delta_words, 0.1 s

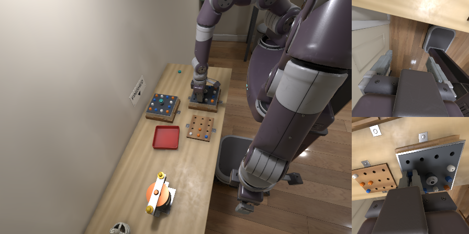R 47 727 650, 0 100 0, 30 1 95, 14. L 128 556 122, 0 100 -1, 28 1 96, 94. Base. Camera 800, -10 80 59, 99 12 0

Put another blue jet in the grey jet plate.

R right 0 open 13 L right 0 B500500500
